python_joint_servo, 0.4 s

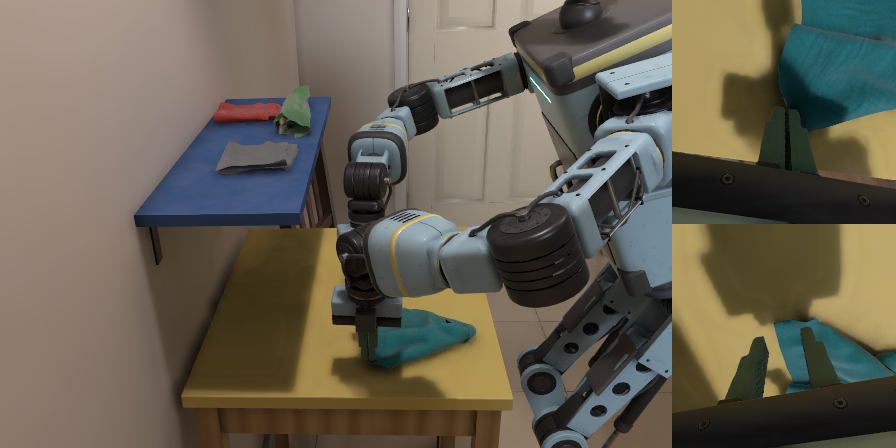R joints 97 2 -93 77 -103 73 -23, 474 94 49, 0 18 -98, -99 -16 -3, 33. L joints 99 55 -98 103 79 -68 -43, 470 284 35, 1 -9 -100, -100 6 -1, 2. Torso joints 428. Base. Camera 435 1187 715, 8 -90 -44, -100 -6 -5
right.servo_j([1.695, 0.027, -1.630, 1.335, -1.805, 1.267, -0.409])
right.gripper.move(0.033)
left.servo_j([1.733, 0.963, -1.716, 1.805, 1.385, -1.191, -0.757])
left.gripper.move(0.002)
torso.move(0.428)
base.move(0.000, 0.000, 0.000)

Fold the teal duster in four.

right.servo_j([1.691, 0.021, -1.627, 1.324, -1.807, 1.255, -0.420])
left.servo_j([1.730, 0.978, -1.712, 1.802, 1.390, -1.188, -0.760])
left.gripper.move(0.003)
